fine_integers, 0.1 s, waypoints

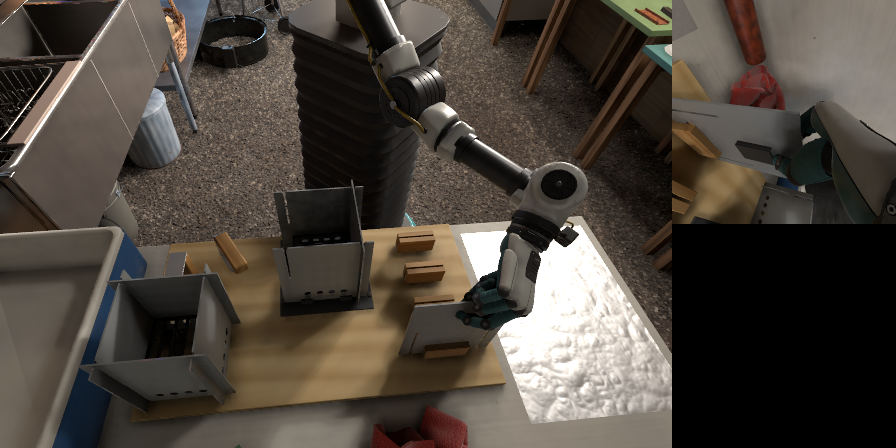R 539 -499 172, -49 -51 -71, 71 -71 3, 0, tips 15 40 123, 24 52 126, 7 52 125, -10 40 59, -21 40 54. Base. Camera 546 -825 710, -40 48 -78, 77 64 0
53934,-49867,17190,24462,9977,-10008,0,1460,3992,12317,2352,5182,12570,699,5217,12478,-972,4040,5949,-2108,4036,5366,0,0,0

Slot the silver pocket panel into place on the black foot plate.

53925,-49889,18388,24560,9987,-10158,0,1771,6231,11271,2015,3845,11997,545,4084,11835,-973,4150,5732,-2088,4040,5231,20,20,6
